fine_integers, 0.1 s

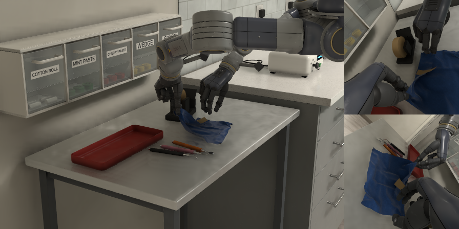R 507 -63 906, 16 9 -98, 25 96 13, 29, tips 15 25 124, 23 69 125, 6 68 125, -10 40 66, -21 39 59. L 555 103 944, -14 -2 -99, -64 77 7, 0, tips 16 -41 126, 25 -50 126, 9 -50 127, -10 -43 56, -22 -42 51. Base. Camera -152 1496 1443, 44 -84 -31, -89 -46 -1
50739,-6317,90646,3935,29593,1640,2851,1531,2492,12393,2340,6858,12538,625,6829,12528,-1011,3990,6579,-2113,3888,5943,55531,10336,94436,10272,-28241,-394,0,1558,-4062,12587,2526,-4961,12555,852,-5047,12720,-1048,-4259,5569,-2207,-4182,5083,0,0,0

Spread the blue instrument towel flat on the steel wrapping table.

50742,-6288,90663,3931,29599,1630,2847,1528,2503,12393,2338,6864,12536,602,6873,12511,-1017,4032,6575,-2156,3865,5951,55556,10371,94488,10275,-28234,-391,0,1602,-5815,12002,2190,-4129,12273,587,-4070,12219,-1025,-4235,5599,-2134,-4099,5146,-15,20,-1
